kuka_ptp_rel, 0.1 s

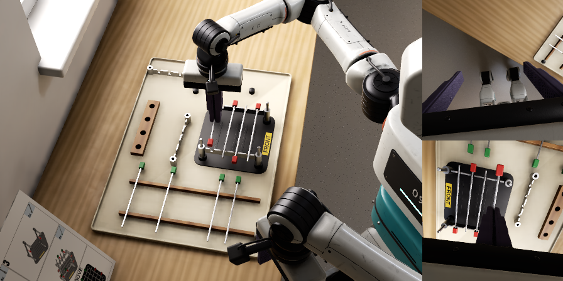R joints 81 96 -67 111 -84 103 140, 322 -492 104, 0 0 -100, 82 -57 0, 3. L joints 128 11 -100 76 -53 97 -116, 441 24 263, 0 0 -100, 0 -100 0, 128. Torso joints 260. Camera 704 362 1260, -24 -55 -80, -90 44 -4

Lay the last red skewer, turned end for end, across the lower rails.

R: PTP_REL {A1 0.02, A2 0.19, A3 -0.07, A4 0.32, A5 -0.03, A6 -0.23, A7 0.58}
R: GRIP(0.0)
